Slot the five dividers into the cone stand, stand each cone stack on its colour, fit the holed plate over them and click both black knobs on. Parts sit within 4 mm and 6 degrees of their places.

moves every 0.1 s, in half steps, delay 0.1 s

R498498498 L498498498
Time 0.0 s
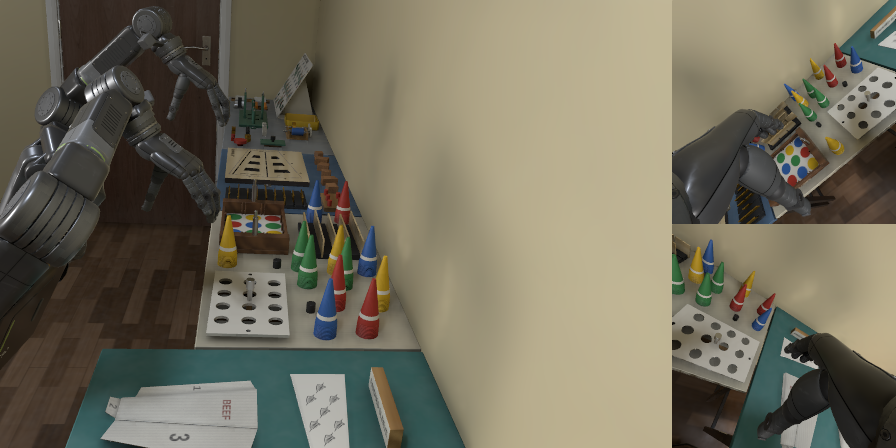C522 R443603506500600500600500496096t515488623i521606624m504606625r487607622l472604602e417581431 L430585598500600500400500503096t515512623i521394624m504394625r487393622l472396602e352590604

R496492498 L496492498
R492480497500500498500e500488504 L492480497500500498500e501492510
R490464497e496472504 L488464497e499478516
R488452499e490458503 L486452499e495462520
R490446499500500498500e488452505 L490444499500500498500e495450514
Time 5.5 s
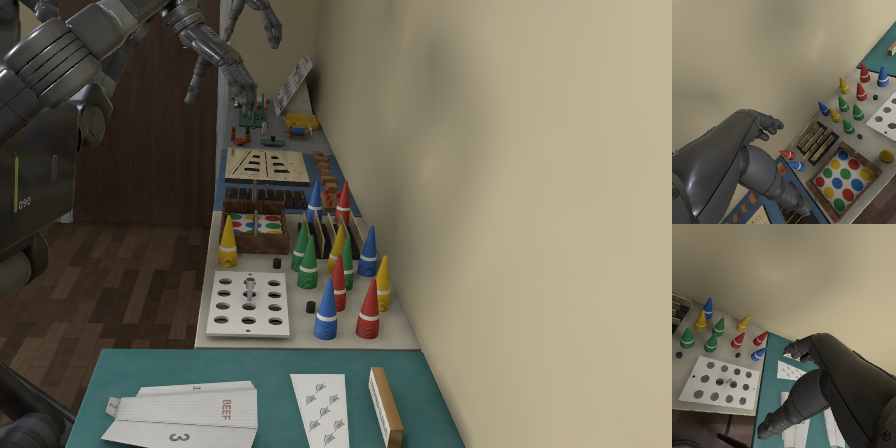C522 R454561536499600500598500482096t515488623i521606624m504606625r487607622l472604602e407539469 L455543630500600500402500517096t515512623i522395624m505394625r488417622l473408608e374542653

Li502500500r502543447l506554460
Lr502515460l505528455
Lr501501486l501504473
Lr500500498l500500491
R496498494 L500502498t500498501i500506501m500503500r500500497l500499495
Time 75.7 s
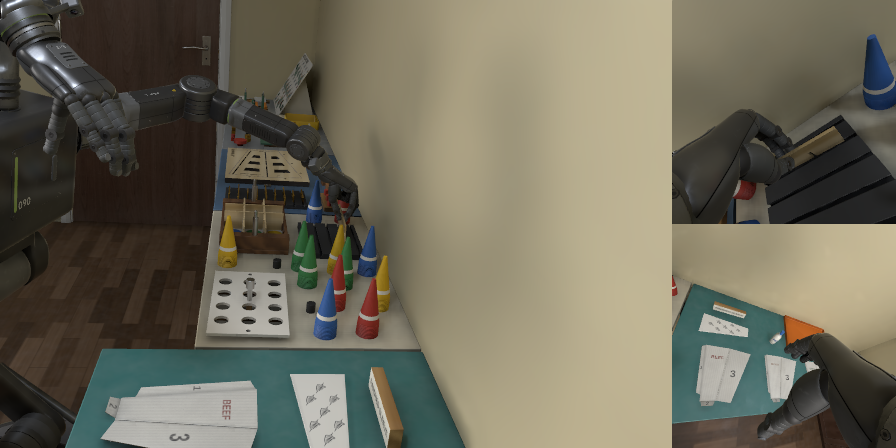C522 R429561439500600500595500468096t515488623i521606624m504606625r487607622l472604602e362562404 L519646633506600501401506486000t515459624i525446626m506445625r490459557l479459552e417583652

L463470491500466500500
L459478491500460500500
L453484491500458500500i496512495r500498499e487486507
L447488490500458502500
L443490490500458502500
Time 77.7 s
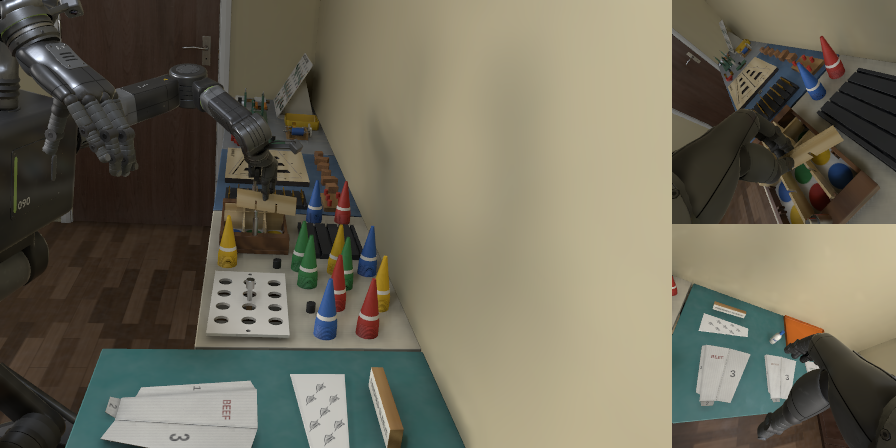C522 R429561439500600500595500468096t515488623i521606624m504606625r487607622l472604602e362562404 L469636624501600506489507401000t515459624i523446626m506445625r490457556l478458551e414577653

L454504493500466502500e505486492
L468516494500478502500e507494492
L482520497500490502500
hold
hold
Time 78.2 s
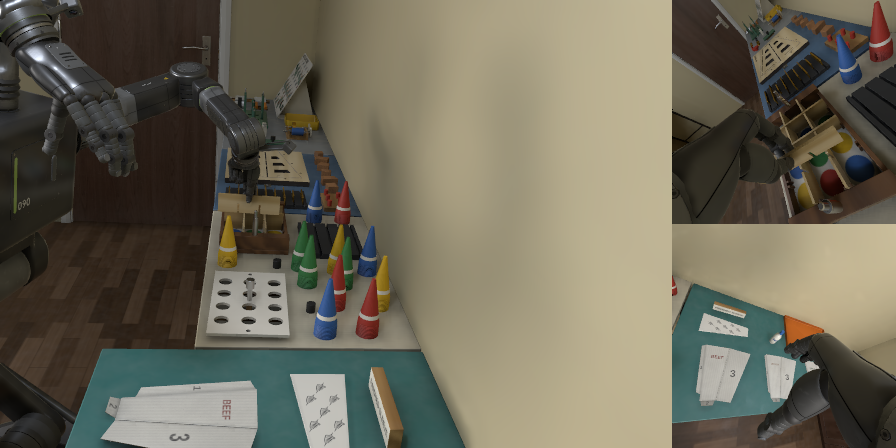C522 R429561439500600500595500468096t515488623i521606624m504606625r487607622l472604602e362562404 L459639622499600506513506401000t515459624i523446626m506445625r490457556l478458551e415576652

hold
hold
hold
L514500501496498498500
L526504502494496496500
L524508502494496498500
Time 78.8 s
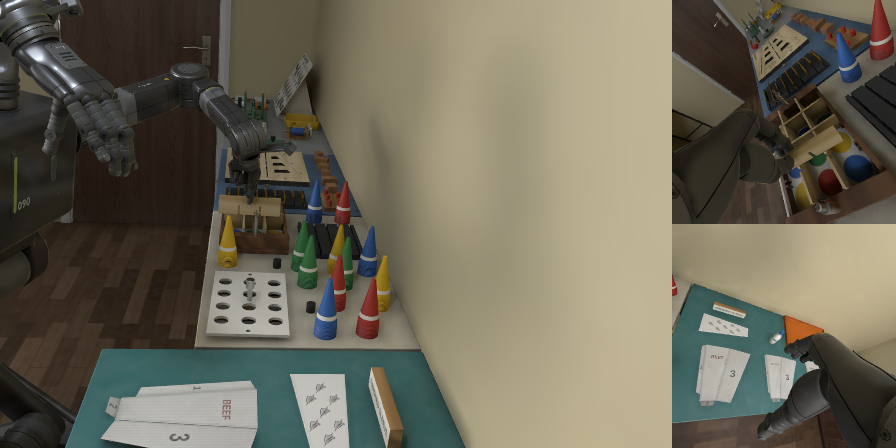C522 R429561439500600500595500468096t515488623i521606624m504606625r487607622l472604602e362562404 L462639622500600504514504401000t515459624i523446626m506445625r490457556l478458551e415577652

L512512499496498498500
L504516500
L500522500
L498528500
L498530500
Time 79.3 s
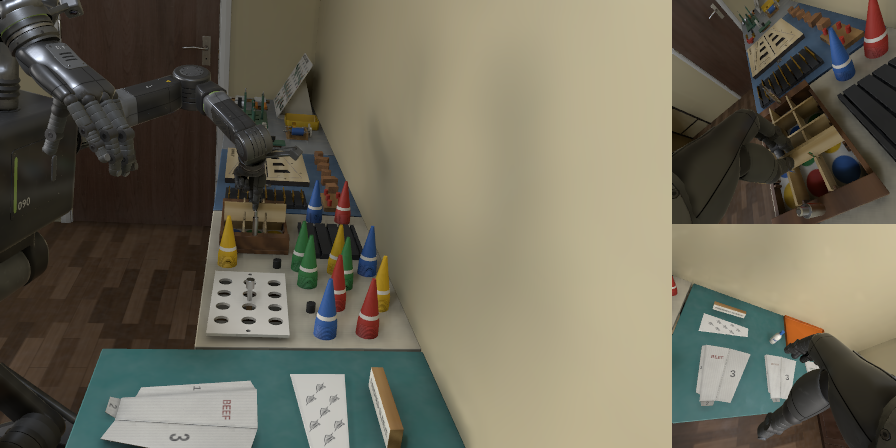C522 R429561439500600500595500468096t515488623i521606624m504606625r487607622l472604602e362562404 L464644622501600503515502401000t515459624i523446626m506445625r490457556l478458551e416578651

L498520500
hold
hold
hold
L500500502500500502500
L500504502500500504500
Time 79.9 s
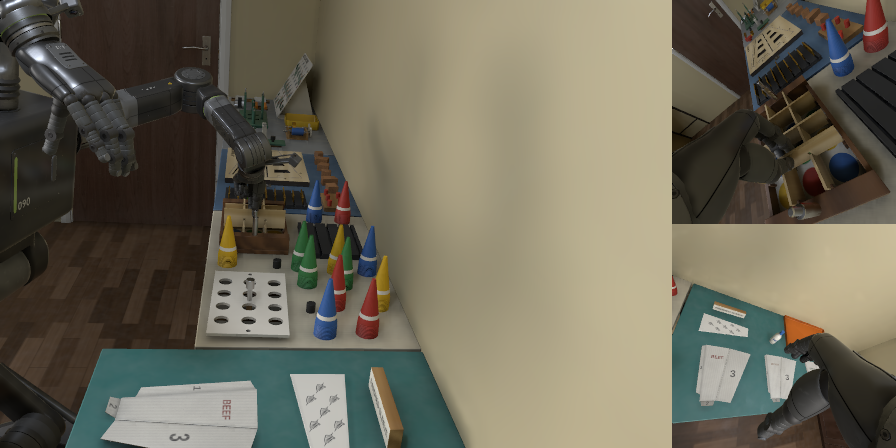C522 R429561439500600500595500468096t515488623i521606624m504606625r487607622l472604602e362562404 L464647622501600503515502401000t515459624i523446626m506445625r490457556l478458551e417579651

L500504502500500506500
L500500502500498506500
hold
L500500498500502502500
L498500496
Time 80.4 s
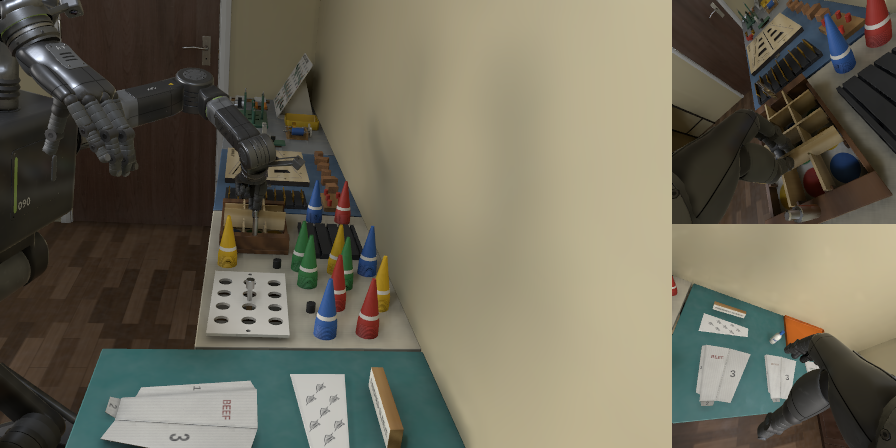C522 R429561439500600500595500468096t515488623i521606624m504606625r487607622l472604602e362562404 L464648622497600502516503401000t515459624i523446626m506445625r490457556l478458551e418580650

L498502496
hold
L498502502
L498500504500498500500
L498502506
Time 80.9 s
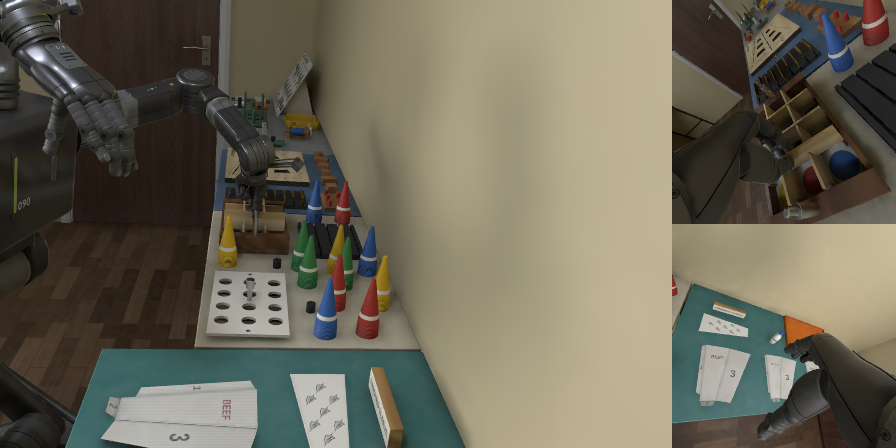C522 R429561439500600500595500468096t515488623i521606624m504606625r487607622l472604602e362562404 L464649622497600502515503401000t514459624i523446626m506445625r490457556l478458551e418580650

L500500502
L502502498
L502502494
L502502494
L502502498
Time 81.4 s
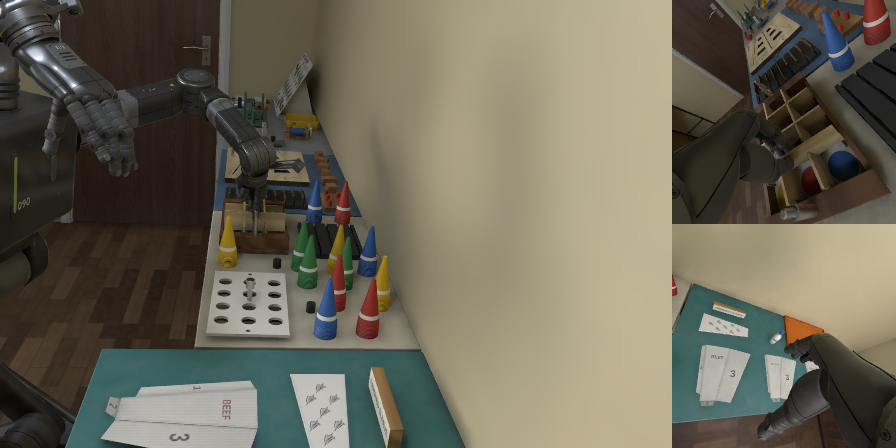C522 R429561439500600500595500468096t515488623i521606624m504606625r487607622l472604602e362562404 L464649622497600502516503401000t514459624i523446626m506445625r490457556l478458551e419580649

L502502502
L500502506500502500500
L499504508500504500500
L502504504500502500500
L502504498e504494496
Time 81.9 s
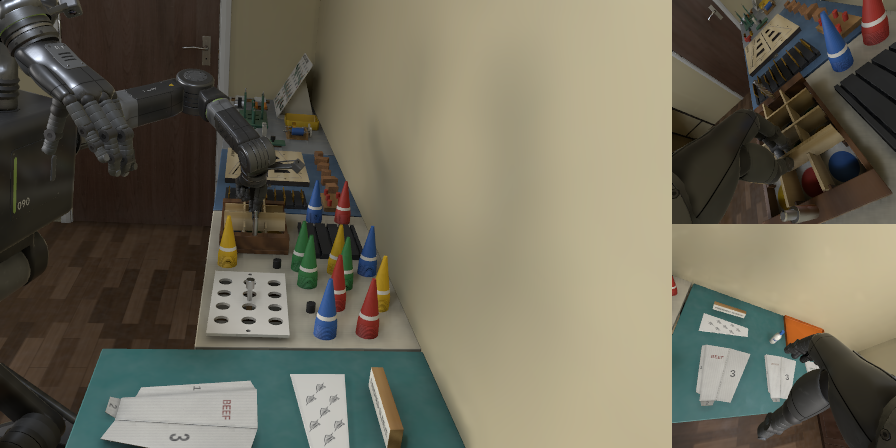C522 R429561439500600500595500468096t515488623i521606624m504606625r487607622l472604602e362562404 L464650622497600503514503401000t514459624i523446626m506445625r490457556l478458551e418580650

L502506494500496500500
L504506494
L504504500
L504506502498502498500
L500510502498502496500
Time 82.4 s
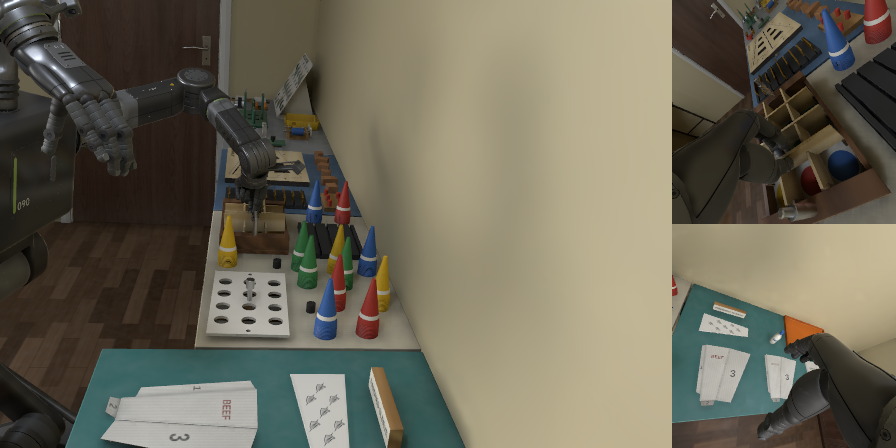C522 R429561439500600500595500468096t515488623i521606624m504606625r487607622l472604602e362562404 L464650622497600503516503401000t513459624i523446626m505445625r490457556l478458551e419580649

L496512502500502494500
L498510502500500494500
L500506500
hold
hold
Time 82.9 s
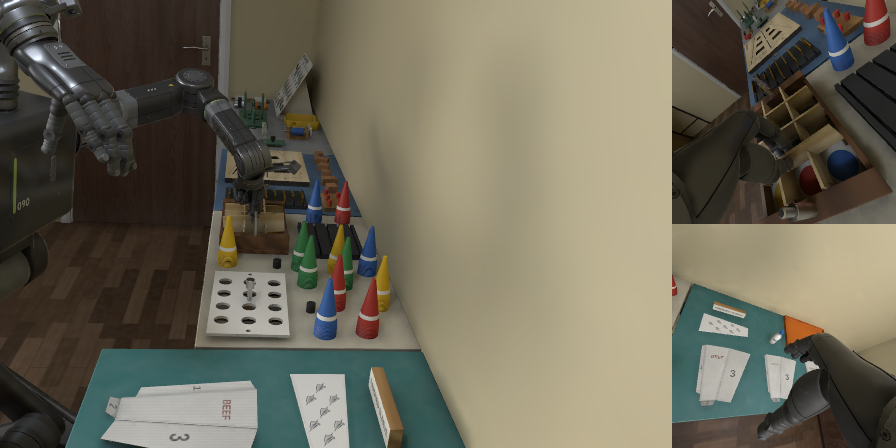C522 R429561439500600500595500468096t515488623i521606624m504606625r487607622l472604602e362562404 L463651622500600503516503401000t513459624i523446626m505445625r490457556l478458551e418580650

L502490500
L502478500
L502468500
L498466500
L498476500
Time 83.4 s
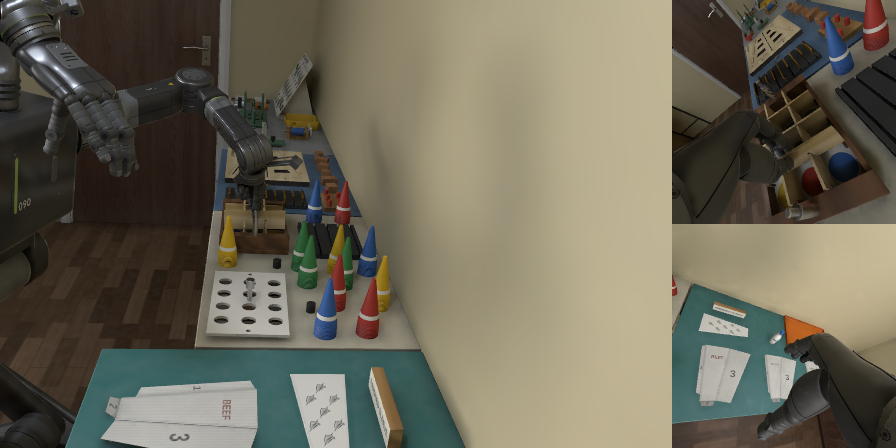C522 R429561439500600500595500468096t515488623i521606624m504606625r487607622l472604602e362562404 L464647622500600503515502401000t514459624i523446626m506445625r490457556l478458551e417579651

hold
hold
hold
hold
L500506500502498506500
L502512500503496512500
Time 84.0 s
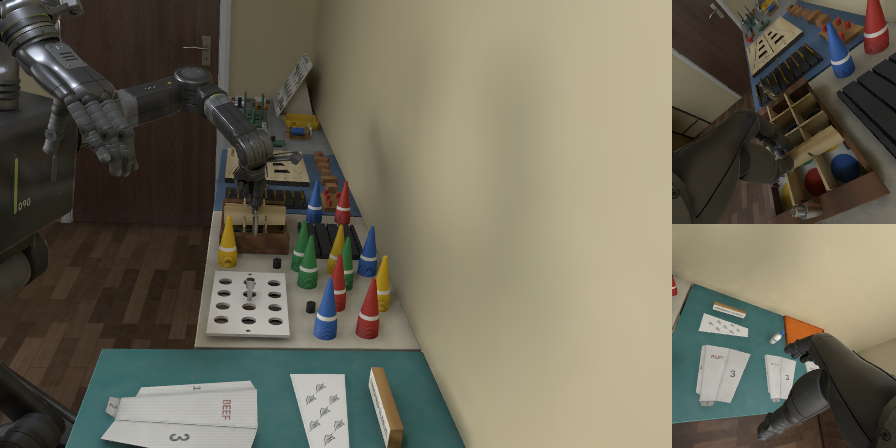C522 R429561439500600500595500468096t515488623i521606624m504606625r487607622l472604602e362562404 L464645622500600503515503401000t514459624i523446626m506445625r490457556l478458551e417579651

L502516502503498512500
L502512500501500508500
L502504500500502506500
L500498498
L498498500500500504500
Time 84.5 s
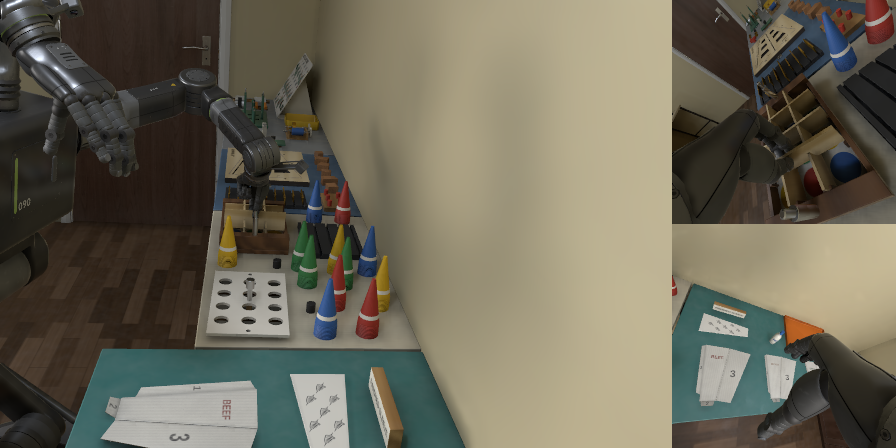C522 R429561439500600500595500468096t515488623i521606624m504606625r487607622l472604602e362562404 L464648622492600504516505401000t514459624i523446626m506445625r490457556l478458551e420579648

L498500502500498502500
L498502504
L498502504500498500500
hold
L498500498500500500500
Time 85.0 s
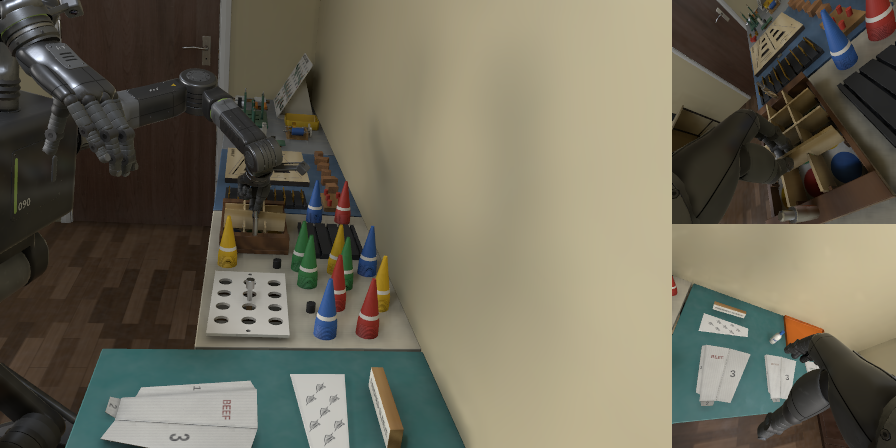C522 R429561439500600500595500468096t515488623i521606624m504606625r487607622l472604602e362562404 L464649622490599504517505402000t514459624i523446626m506445625r490457556l478458551e420580648

L498502496500502500500
L498502496
hold
L500500502e502494496
L502500506
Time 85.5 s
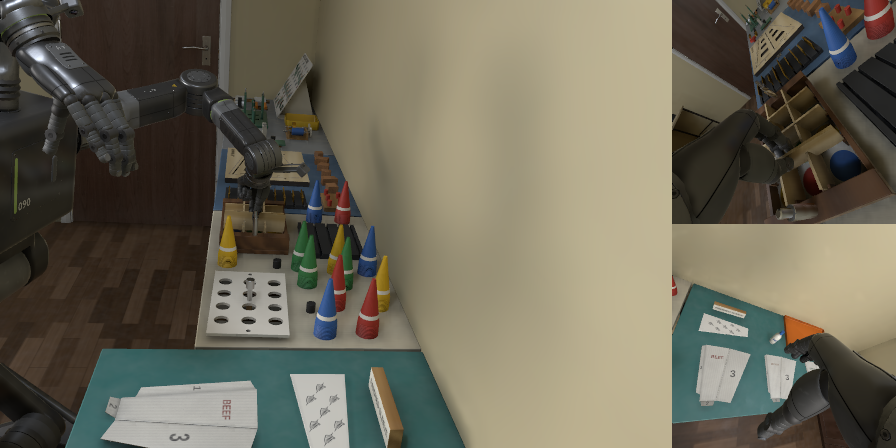C522 R429561439500600500595500468096t515488623i521606624m504606625r487607622l472604602e362562404 L464650622490599504516505401000t514459624i523446626m506445625r490457556l478458551e421580647

L502500506t505479491m500511494
L500502502
L500502498
L500502494500498498500
L500500494
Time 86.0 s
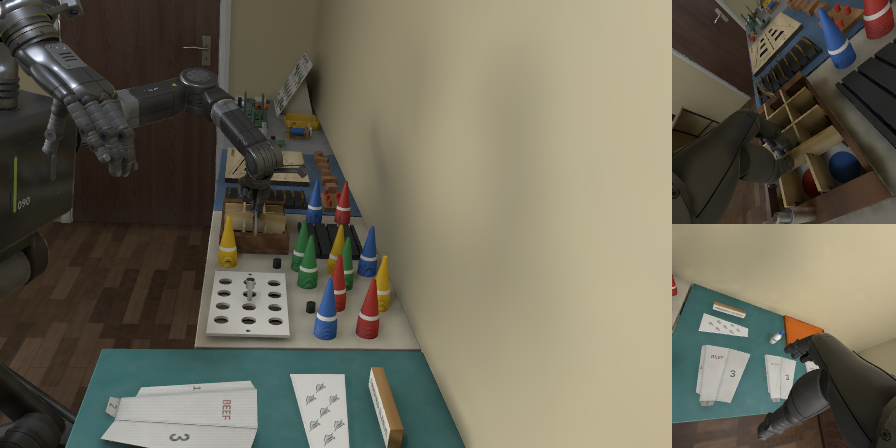C522 R429561439500600500595500468096t515488623i521606624m504606625r487607622l472604602e362562404 L465650622490599504516505401000t514459624i523446626m507445625r490457556l478458551e421579647

L500500498
L500500504
L500502506500502500500
L500502506500504500500
L502502502500502500500
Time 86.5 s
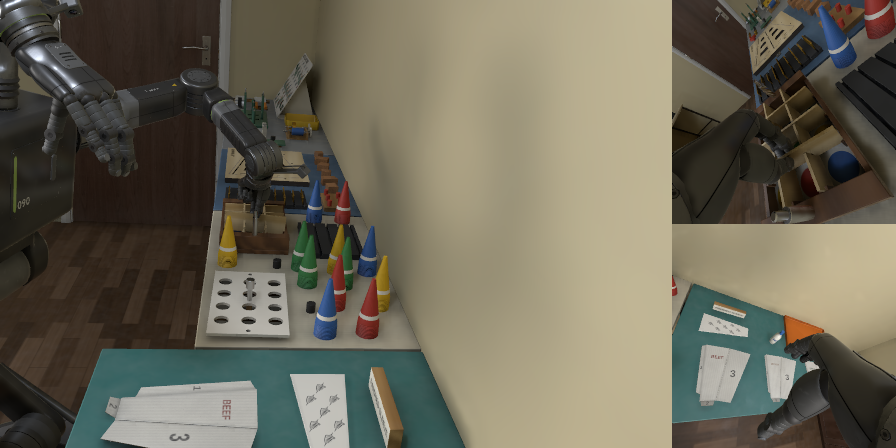C522 R429561439500600500595500468096t515488623i521606624m504606625r487607622l472604602e362562404 L464651622491599504516505401000t514459624i523446626m507445625r490457556l478458551e421580647

L502502498500498500500
L498506498500498496500
L494508498501500492500
hold
hold
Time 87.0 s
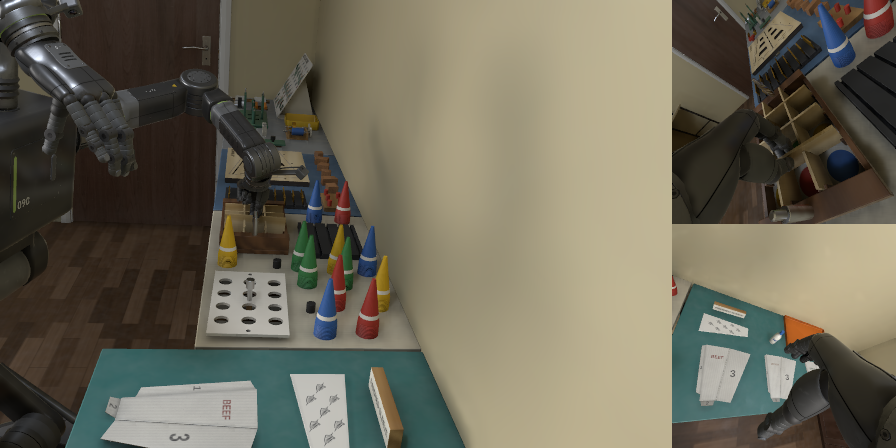C522 R429561439500600500595500468096t515488623i521606624m504606625r487607622l472604602e362562404 L464652622494600504516505401000t515459624i523446626m507445625r490457556l478458551e420580648

hold
L498508502
L498514502500498498500t503484494i499509497m499508496
L498514502t501494498i500503499m500503499
L498504500t500501500i500499500m500499500
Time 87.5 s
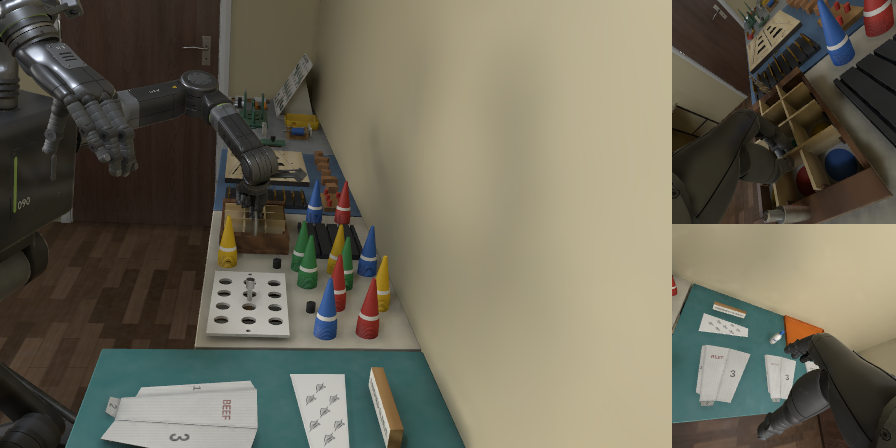C522 R429561439500600500595500468096t515488623i521606624m504606625r487607622l472604602e362562404 L464655622494600504517505402000t515459624i524446626m507445625r490457556l478458551e421581648

Lt500501500m500499500
Lt500502500i499498500m500498500
Lt500502500i499498500m500498500
Lt500506500i499495500m500495500r500501501l500501501
Li500496500r500501502
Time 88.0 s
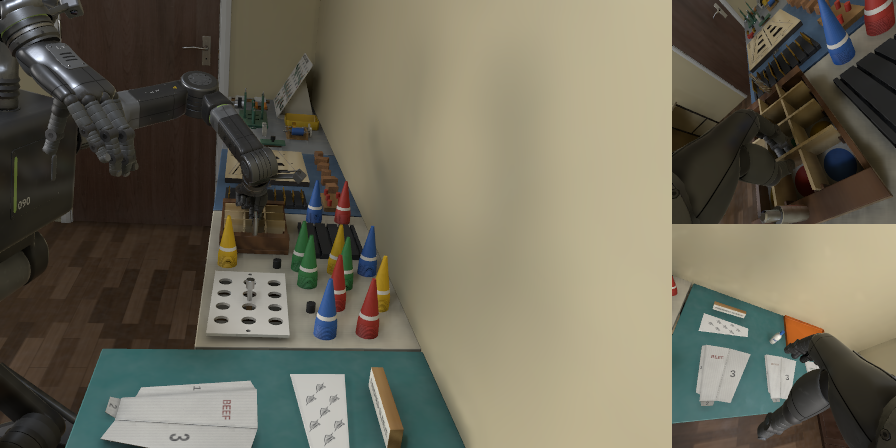C522 R429561439500600500595500468096t515488623i521606624m504606625r487607622l472604602e362562404 L464655622495600504517505402005t514462624i523443626m507442625r490457556l478458551e421581648

Lm499498500r500502506l501502505
Lt501501500i501499500r500501504l501501504
L498494500r500502507l501502504
L500478500l501502503
L500458498r500501504l500501503
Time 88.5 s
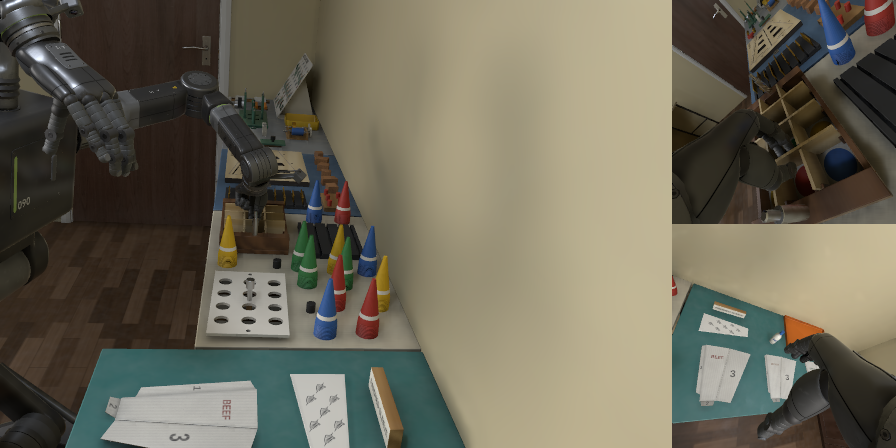C522 R429561439500600500595500468096t515488623i521606624m504606625r487607622l472604602e362562404 L464654622495600504517505402012t515467625i523439626m506439625r490460563l479461556e421581648

L507436492l500500502
L513426483500502500500t500502500i500498500m500498500r500500501e503468488
L533426466500510500500t500507500i500493500m500493500l500499501e518460471
L548438449500518498500
L563458434500524496500
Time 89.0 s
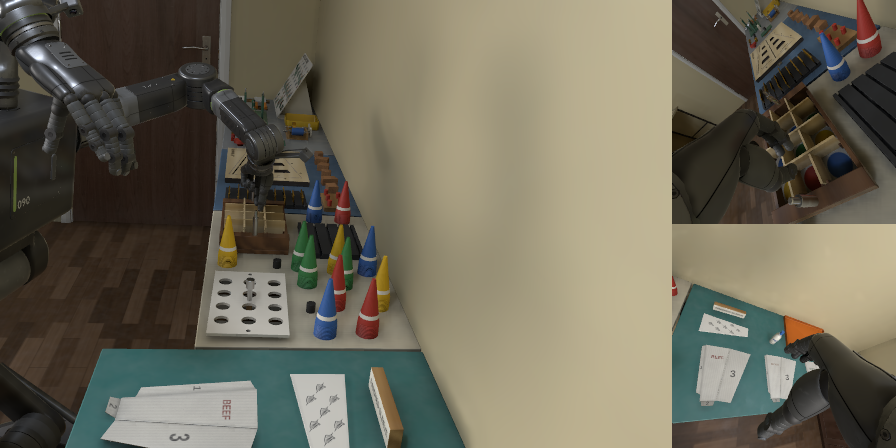C522 R429561439500600500595500468096t515488623i521606624m504606625r487607622l472604602e361562404 L468639618495600504513505401020t515471625i524435626m506435625r490460566l479461559e421575646

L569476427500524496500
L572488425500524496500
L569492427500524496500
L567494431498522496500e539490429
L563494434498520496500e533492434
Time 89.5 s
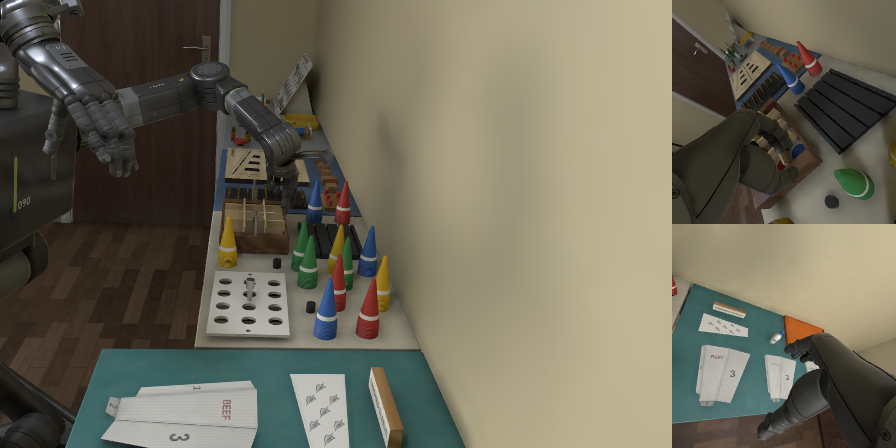C522 R429561439500600500595500468096t515488623i521606624m504606625r487607622l472604602e361562404 L486634600498600505493505400026t515474624i524432626m506432625r490460566l478461559e432571630

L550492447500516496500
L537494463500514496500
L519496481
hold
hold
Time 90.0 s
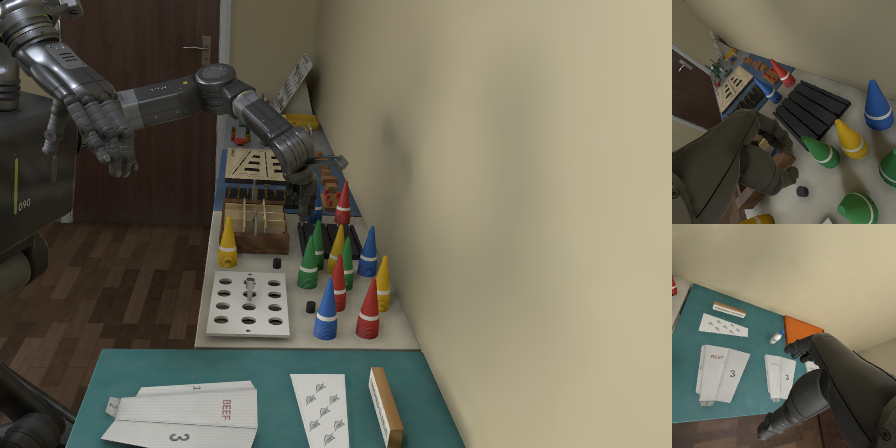C522 R429561439500600500595500468096t515488623i521606624m504606625r487607622l472604602e362562404 L496634590501600505482505402026t515474624i524432626m506432625r490460566l478461559e438571618

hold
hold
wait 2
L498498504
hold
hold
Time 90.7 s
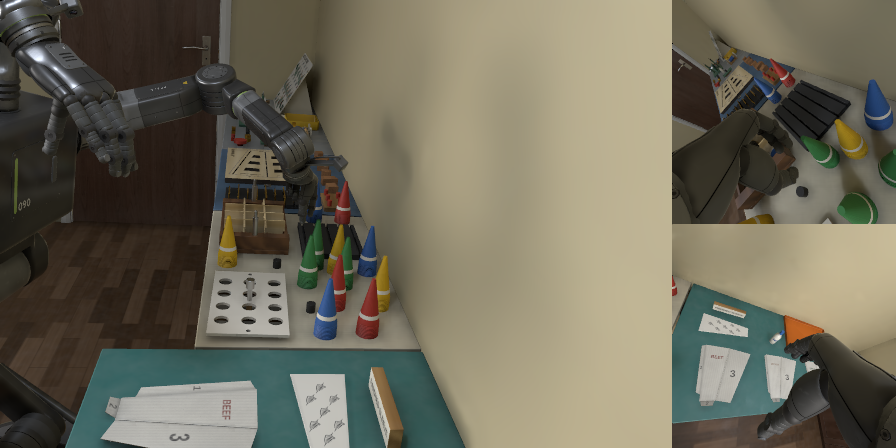C522 R429561439500600500595500468096t515488623i521606624m504606625r487607622l472604602e362562404 L496634590501600505482505402026t515474624i524432626m506432625r490460566l478461559e438571619

hold
L502488502
L504480504500504500500
L508480505500518500500
L510490507500530500500
L511496509500538500500
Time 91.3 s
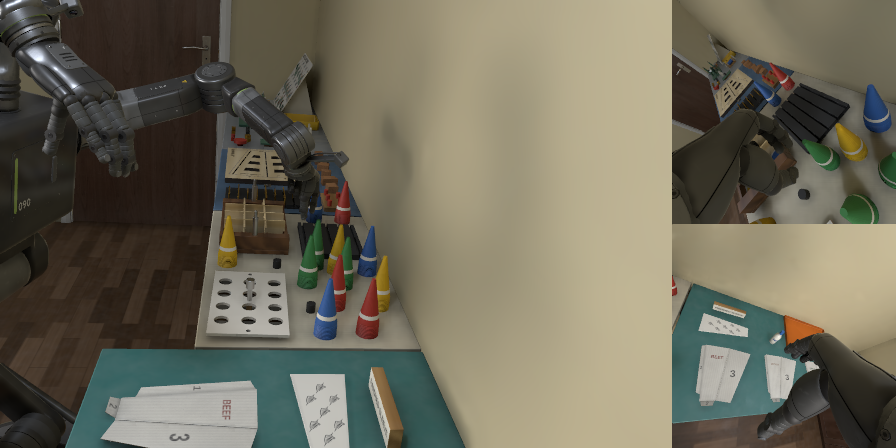C522 R429561439500600500595500468096t515488623i521606624m504606625r487607622l472604602e362562404 L498631590501600505475505403026t515474624i524432626m506432625r490460566l478461559e437569621

L511502511500540500500
L513504509500540500500e482496533
L513506509500540500500
L515504509500540500500
L513506509500540500500
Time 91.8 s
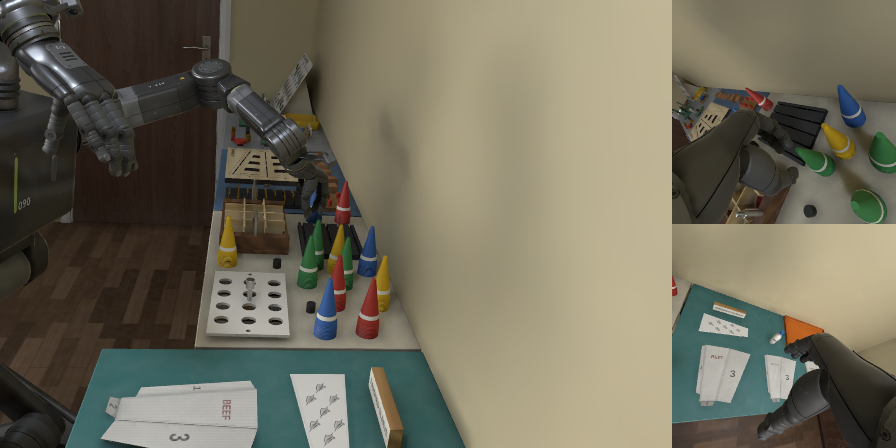C522 R429561439500600500595500468096t515488623i521606624m504606625r487607622l472604602e361562404 L501632592503600505444505417026t515474624i524432626m506432625r490460566l478461559e433570628

L515504511498540498500
L513504511498538498500
L508500507500524498500
L502498502500510500500
hold
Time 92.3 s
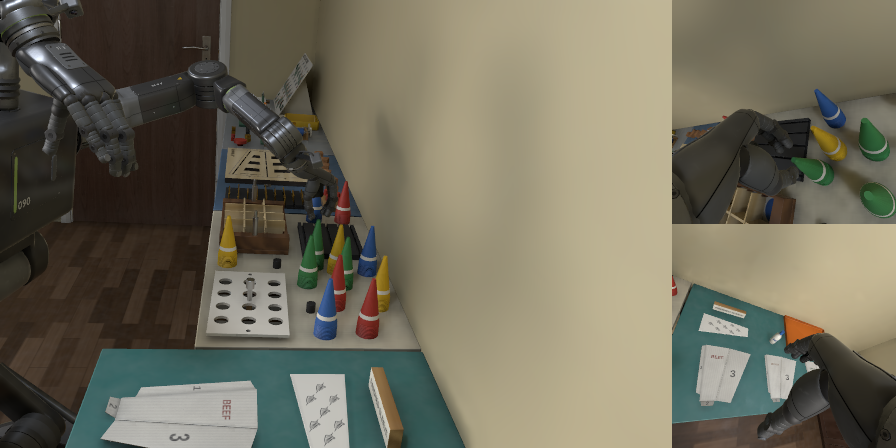C522 R429561439500600500595500468096t515488623i521606624m504606625r487607622l472604602e361562404 L504633594504600503424505436026t515474624i524432626m506432625r490460566l478461559e430571634

hold
hold
L498522502
L498542502e506514496
L498556500e508518495
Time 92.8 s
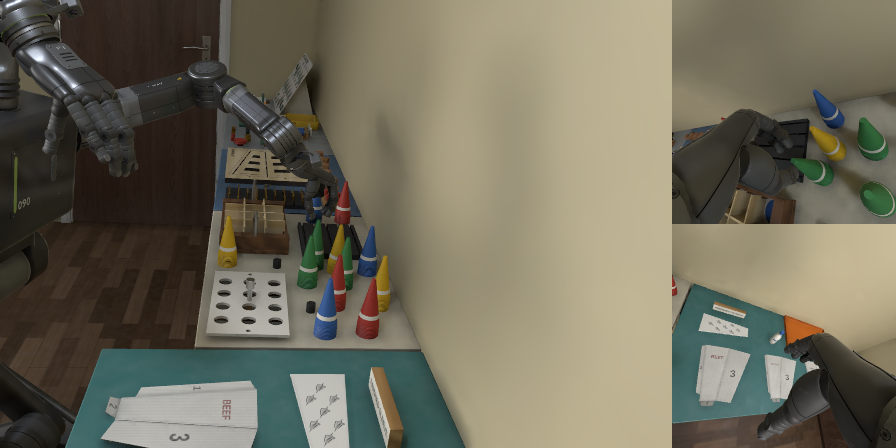C522 R429561439500600500595500468096t515488623i521606624m504606625r487607622l472604602e362562404 L505636594504600503423505436026t515474624i524432626m506432625r490460566l478461559e430573634

L500546500e509512493
L498528500e506510494
L498510502
hold
Lt500496500i500505500m500502500
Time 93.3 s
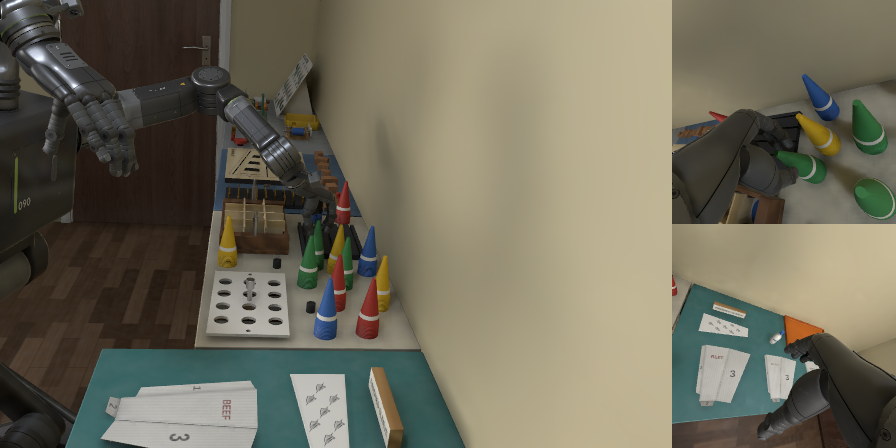C522 R429561439500600500595500468096t515488623i521606624m504606625r487607622l472604602e362562404 L505644594504600503423505436026t515474624i524432626m506432625r490460566l478461559e432575633

Lt500494500i500507500m500505500
Li500507499
Lt500495500i500507499m500505500
Lt500500499i500503500m500505500
Li500501500m500505500
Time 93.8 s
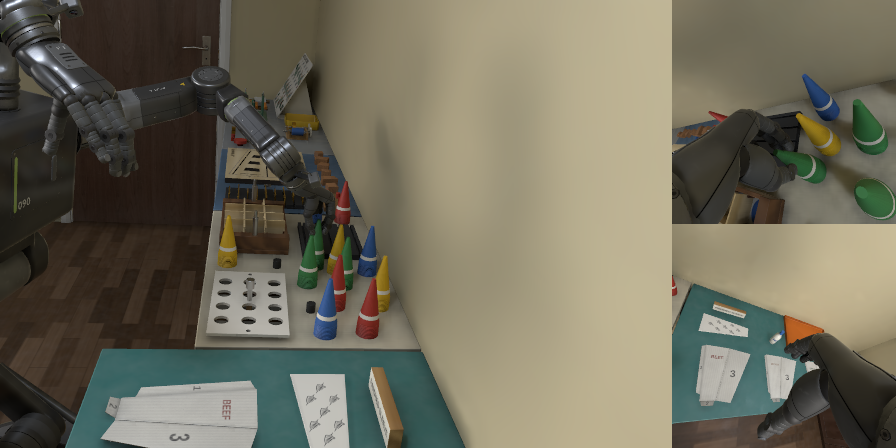C522 R429561439500600500595500468096t515488623i521606624m504606625r487607622l472604602e362562404 L505644594504600503423505436015t515469625i524439626m506437625r490460566l478461559e432575633

Lm500505500
Lt501494499i499503499m500500499
Lt501488498i499505499m500501499r500499498l500500498
Lt500492499i499504499m500499499r500500497l501500497
Lt500493499m500502499
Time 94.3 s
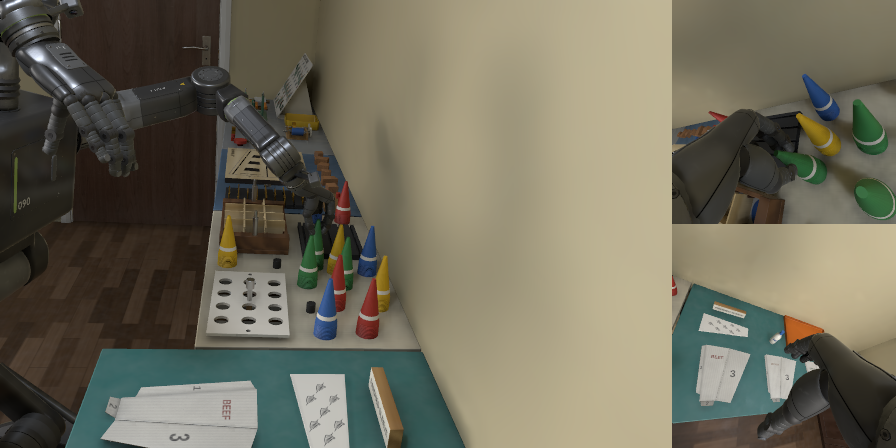C522 R429561439500600500595500468096t515488623i521606624m504606625r487607622l472604602e362562404 L505644594504600503423505436013t515468624i524440626m506440625r490460565l478461558e432575633

Lt501493498i499506498m500503498r500500497l501499498
Lt501492498m500504498r500500497l500500498
Ll500500498
Lm500503499r500500497l500500498
Ll500499498
L498486502r500499497l500499498
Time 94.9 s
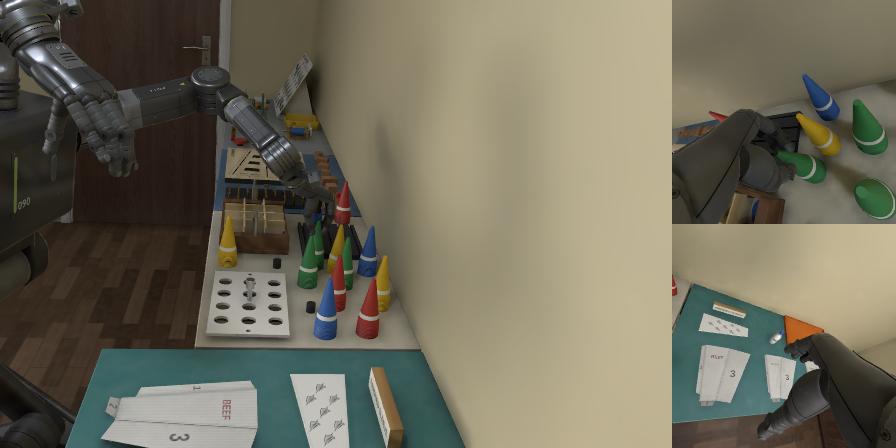C522 R429561439500600500595500468096t515488623i521606624m504606625r487607622l472604602e362562404 L505644594504600503423505436013t514468624i524441626m506440625r491460559l479460554e432575633

L496464502
L489440509
L478424521r499499499l500499499
L461426537
L444440558e441484562
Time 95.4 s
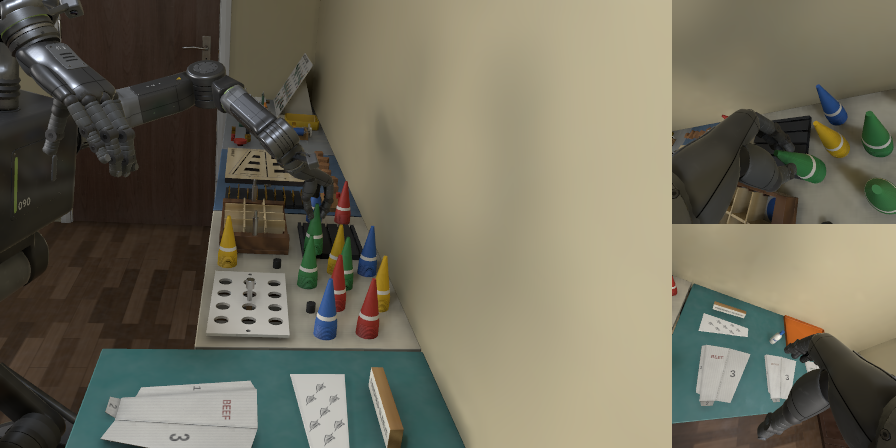C522 R429561439500600500595500468096t515488623i521606624m504606625r487607622l472604602e362562404 L502632597504600503423505436013t514468624i524441626m506440625r490459557l478459552e429572636

L429462573t502491498r500499499e429496573
L420478582t502490497i499506498l500500499
L418488582t502489497i499507498m500504499r500499499
L418492584
L418492582m499505498
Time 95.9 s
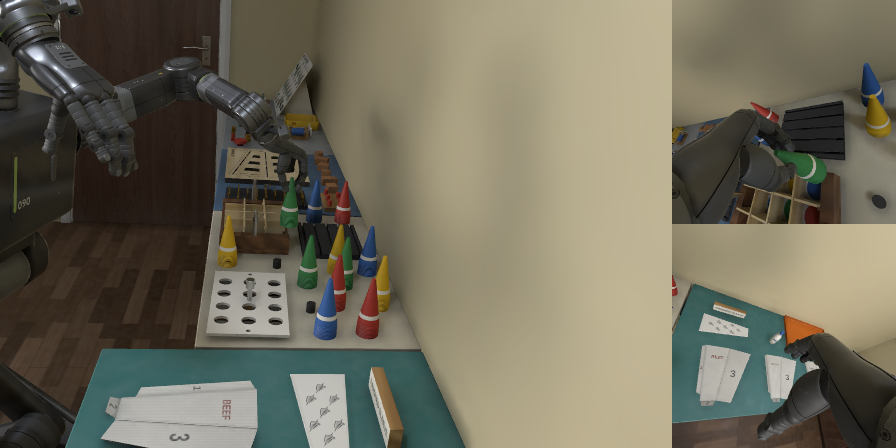C522 R429561439500600500595500468096t515488623i521606624m504606625r487607622l472604602e362562404 L482625617504600503423505436012t515468624i524441626m507440625r490457556l478459551e406576658

L420492582t502489497
L418492582
L418490582
L418492580
L420492582e401594515
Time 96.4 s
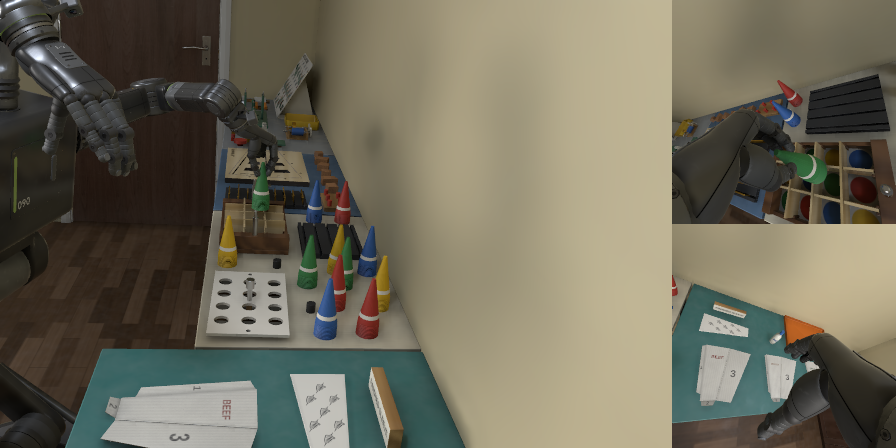C522 R429561439500600500595500468096t515488623i521606624m504606625r487607622l472604602e362562404 L462623638504600503423505436012t515468624i524441626m506441625r490457556l478459551e380594669

L422494579e412596502
L424494577
L439504562
L463516537t501489497i498508497m500503499
L485520515
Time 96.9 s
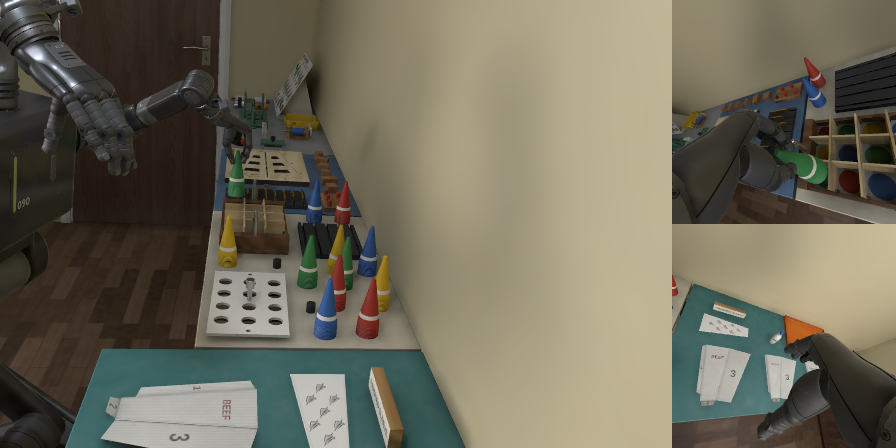C522 R428561439500600500595500468096t515488623i521606624m504606625r487607622l472604602e362562404 L446623654504600502423505436012t515468624i524441626m506441625r490457556l478459551e364612668

L496512504
hold
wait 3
L502498498
L504498496
hold
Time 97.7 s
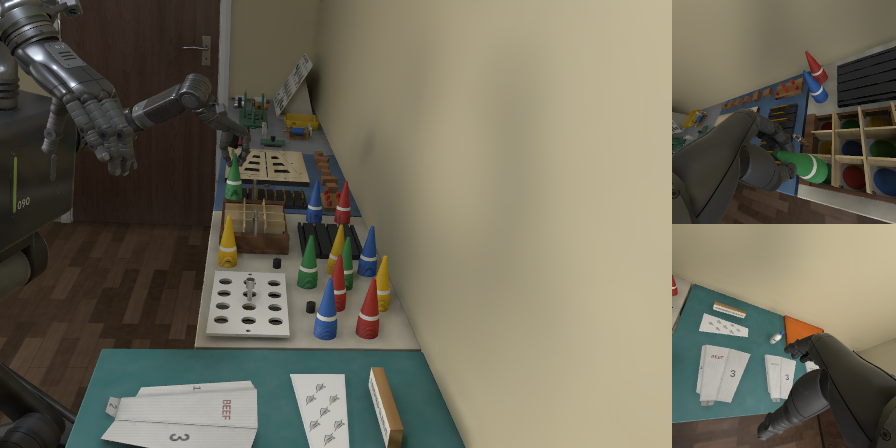C522 R429561439500600500595500468096t515488623i521606624m504606625r487607622l472604602e362562404 L445626655504600503423505436012t515468624i524441626m506441625r490457556l478459551e360614668

hold
hold
L500500500
L498502502
L498504502
L500506500
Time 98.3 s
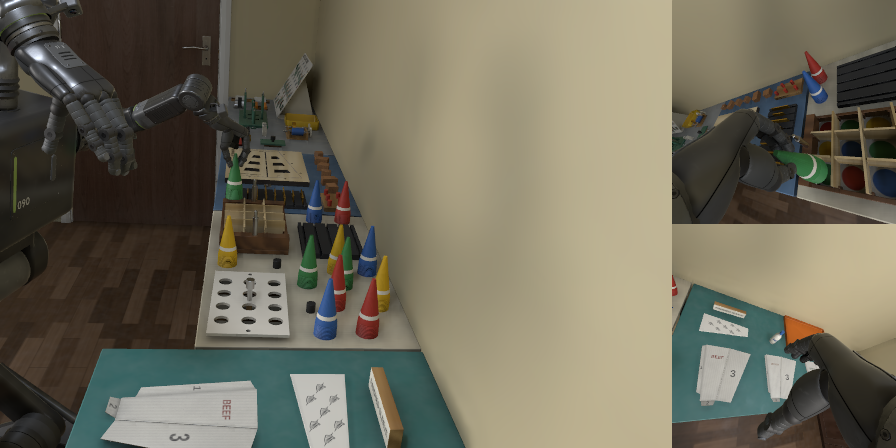C522 R429561439500600500595500468096t515488623i521606624m504606625r487607622l472604602e362562404 L445626655504600503423505436012t515468624i524441626m506441625r490457556l478459551e360614668

L500508498
L500510498
L500510500
L500510500
hold
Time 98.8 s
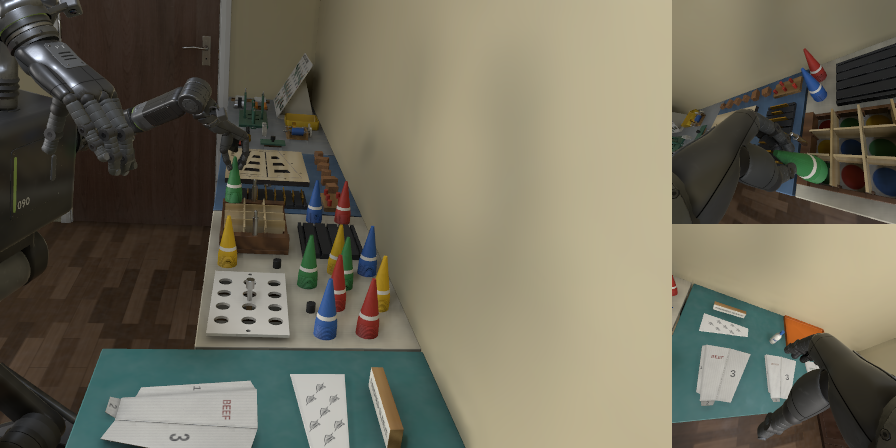C522 R429561439500600500595500468096t515488623i521606624m504606625r487607622l472604602e362562404 L445629655504600503423505436012t515468624i524441626m506441625r490457556l478459551e358615667

hold
hold
L509502489504500500500
L513506481508500501500
L511510483e514494503
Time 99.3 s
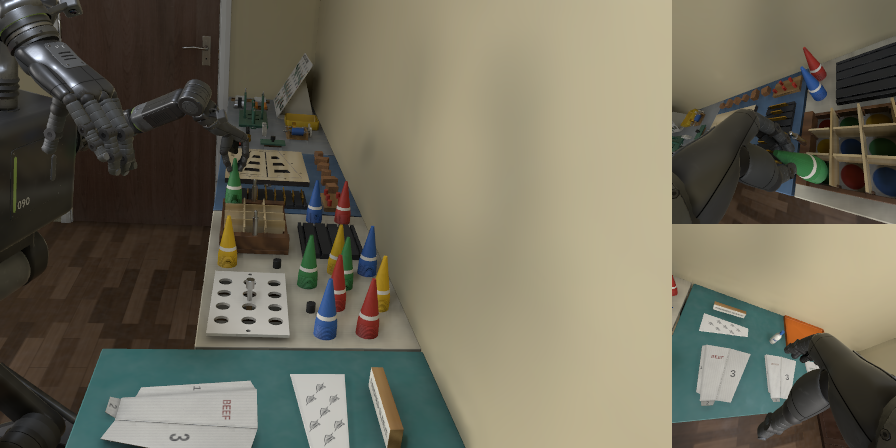C522 R429561439500600500595500468096t515488623i521606624m504606625r487607622l472604602e362562404 L446630654504600504423506436012t515468624i524441626m506441625r490457556l478459551e360613668

L505516492
L502526500
L500536500
L498536502
L496530502
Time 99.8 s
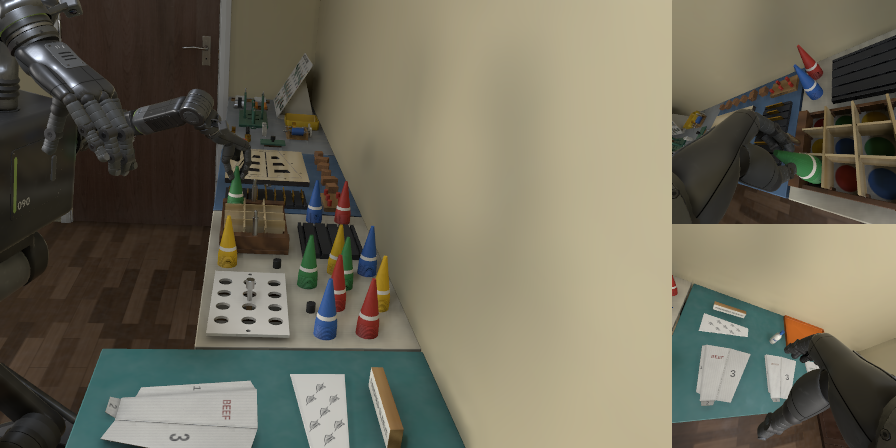C522 R429561439500600500595500468096t515488623i521606624m504606625r487607622l472604602e362562404 L447635653503600506423507436012t515468624i524441626m506441625r490457556l478459551e359614667

L496520502
L496514502t501492498i499506498m501502499
Lt500497499i500502499m500501499
Lt500501500i500499500m500499500
Lt500501500i500499500m499499500
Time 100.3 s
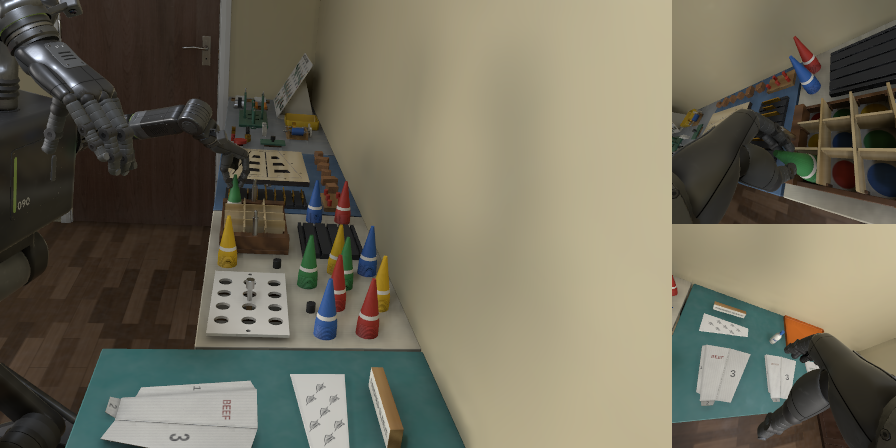C522 R429561439500600500595500468096t515488623i521606624m504606625r487607622l472604602e362562404 L446640653504600506423507436013t514468624i524440626m506440625r490457556l478459551e356616667

Lt500502500i500498500m500498500
Lt500502500i500498500m500497500
Lt500505500i499493500m500494500r500501501l500501501
Lm500495500r500503503
Lt501503500i500496500r500502506l501502505
